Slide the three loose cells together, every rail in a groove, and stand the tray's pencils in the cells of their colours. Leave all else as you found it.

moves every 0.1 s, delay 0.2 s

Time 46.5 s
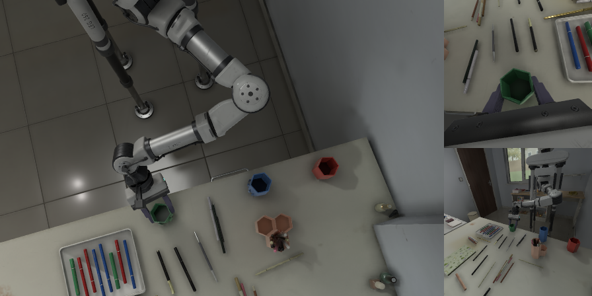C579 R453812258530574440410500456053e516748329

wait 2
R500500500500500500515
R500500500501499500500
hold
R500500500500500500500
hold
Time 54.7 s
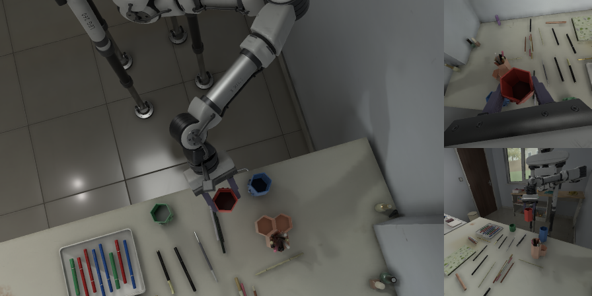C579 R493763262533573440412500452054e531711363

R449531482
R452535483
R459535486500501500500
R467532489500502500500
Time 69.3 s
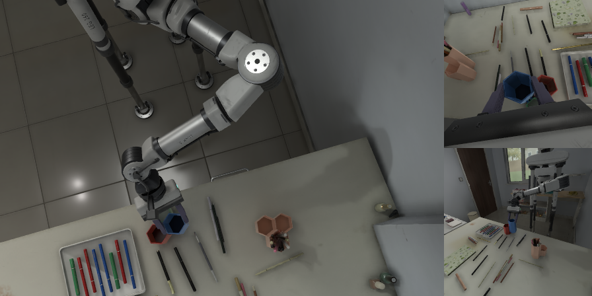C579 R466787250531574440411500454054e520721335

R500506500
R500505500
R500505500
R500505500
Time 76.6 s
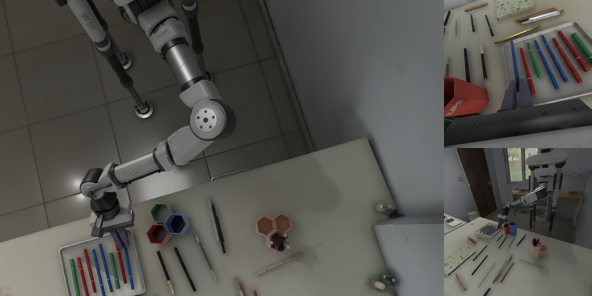C579 R426809236517570430402507482008e494731310

R516444504510533470500e511439522
R521448506510536468500e521463526
R525455507510537467500e529483528
R527460507510538467500e528486529
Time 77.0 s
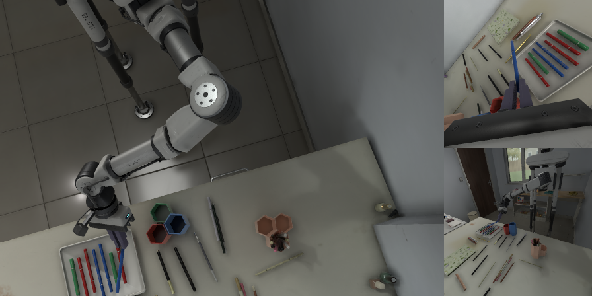C579 R432786238515572432413543525008e499709318

R529465507509538468500e529495529
R530469508508539468500e527494530
R531474508508539468500e525495530
R531477508508539468500e523499528
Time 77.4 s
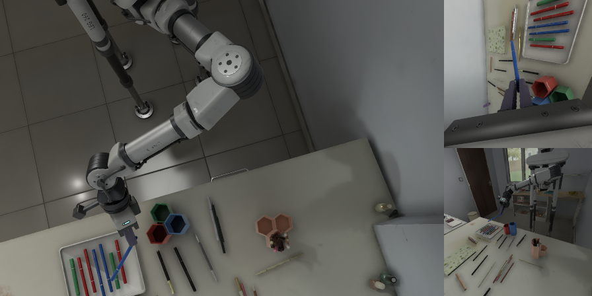C579 R443770241512574434466566567008e511705331

R530481508508539468500e525512525
R530483507507541468500e520506525
R527485507507542468500e517506523
R524487507506542468500e513502521
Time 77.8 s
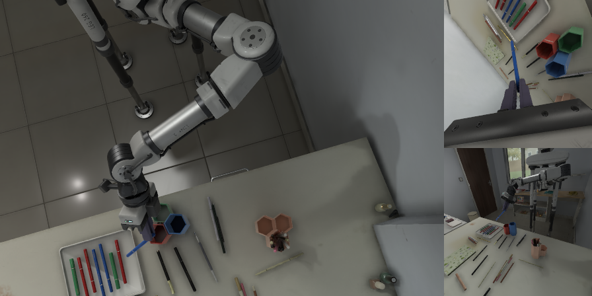C579 R456760245509576436538557573008e520706342

R519493505505540469500e511508515
R515496503505537472500e508505511
R509498503504529478500e504501507
R505499502503520485500
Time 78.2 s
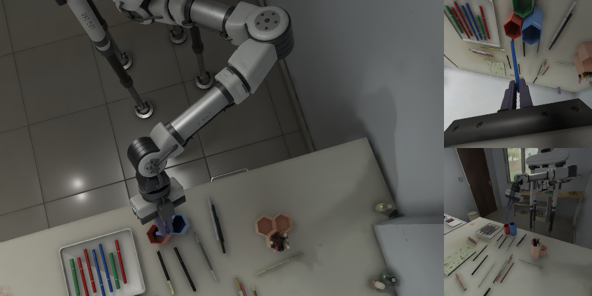C579 R465756247506578437590523537008e525709349

R502500501501511492500
hold
hold
hold
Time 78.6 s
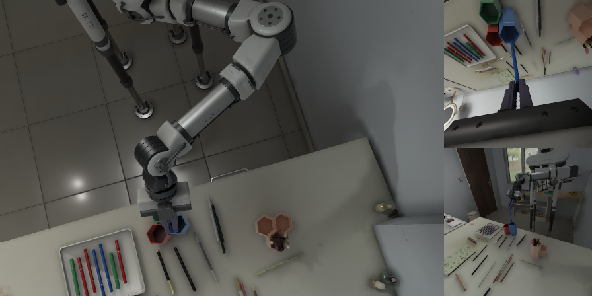C579 R467755248505579439599504513008e525708351

R500504500
R500509499
R499519499
R499528499500500501500
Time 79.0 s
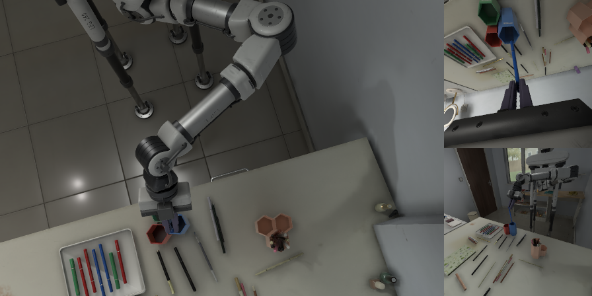C579 R467757248505579439599504513008e526709351

R500537500
R500540500
R500541501
R500539501
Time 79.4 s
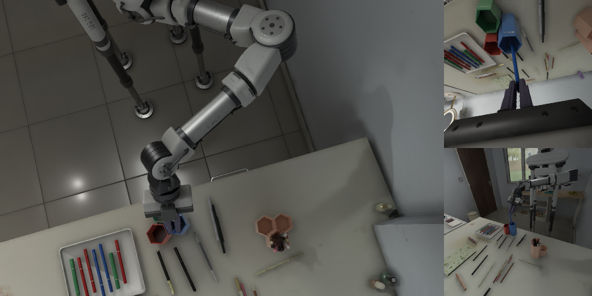C579 R467771247504579439599505513008e527715349

R500533500
R500525500
R500516500
R500509500499500500510
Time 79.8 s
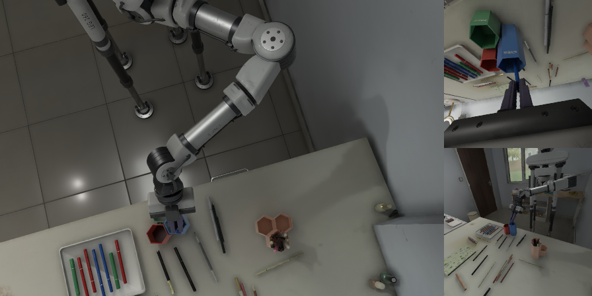C579 R467785248504579439599505513008e528723347

R500504500500500500508
R500501501500500500500
hold
hold
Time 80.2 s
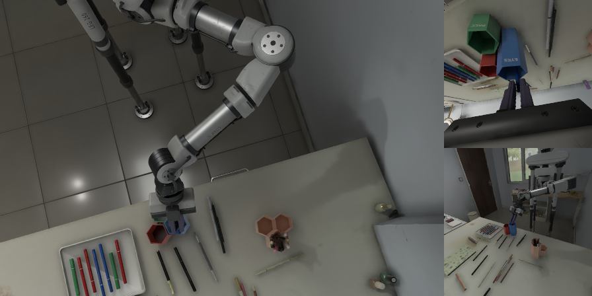C579 R467788248504579438599505513018e528724347

hold
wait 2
R500496502
R500492505500499500500
R498488507500495504500
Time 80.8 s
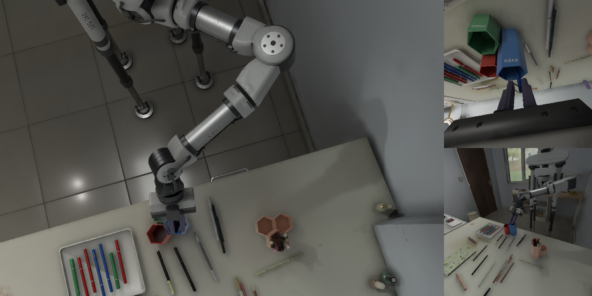C579 R467787248504578438599505513016e528724347

R495486507499488509500
R490489504497478516500e501516497
R485494501496469523500
R479500497495462528500
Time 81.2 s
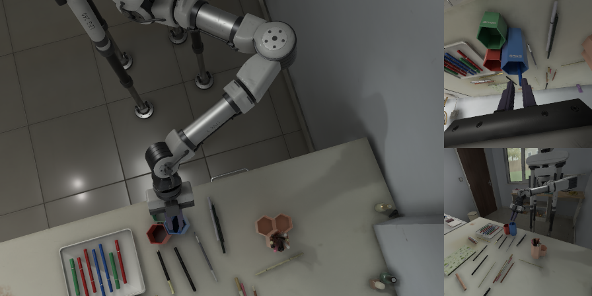C579 R465782251505578437594518530016e528725348

R475504494494459531500
R471507492494458532500
R469509491494458533500
R466511491493458533500e473550472
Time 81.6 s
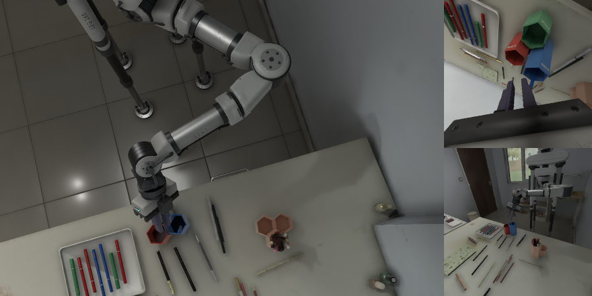C579 R455783249508576436548553569016e524740339

R465514491492458533500e468552474
R464516491491459533500e464551477
R464517491491459533500e462545480
R465519491491459534500e468523480
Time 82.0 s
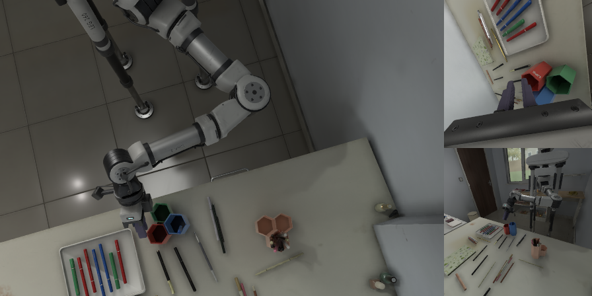C579 R441788245512574434474567570016e511761328

R467521492490459534500e475499478
R470523492489460534500e481487479
R473524493489461534500e481487481
R479524494490463532500e483488484
